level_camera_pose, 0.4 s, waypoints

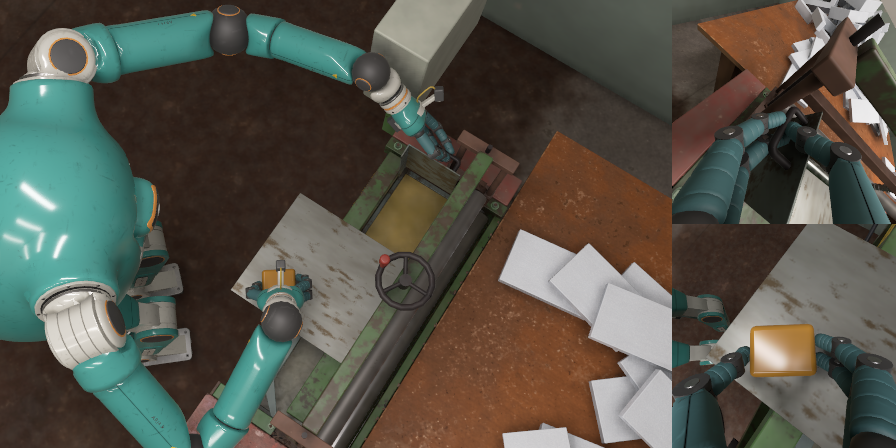R -41 1569 363, -4 87 49, 100 1 7, 67, tips 0 -44 145, 12 40 147, -12 40 147. L 286 1429 605, 68 59 -44, -7 -54 -84, 0, tips 0 9 144, 12 -6 146, -12 0 144. Camera 1592, 5 95 30, 100 -5 0
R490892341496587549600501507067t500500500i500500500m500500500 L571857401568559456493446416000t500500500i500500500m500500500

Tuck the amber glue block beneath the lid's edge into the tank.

R490890341496587549600501507050t500526495i500480497m500480497 L572857402568560457493447416000t500485493i500522487m500508496
